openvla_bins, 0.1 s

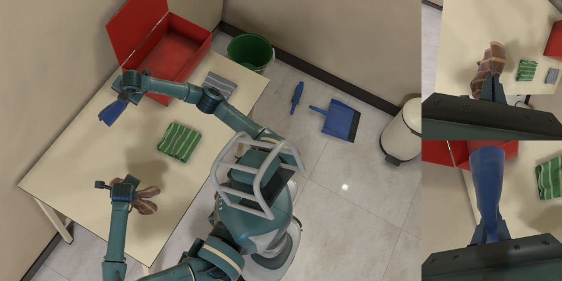R -321 -161 1769, -27 18 95, 81 57 12, 20. L -284 175 1625, -8 8 99, 49 -86 11, 3. Base. Camera 1758, 7 -47 -88

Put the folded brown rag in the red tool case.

128 128 128 128 128 128 25 128 128 128 128 128 128 0 128 127 128
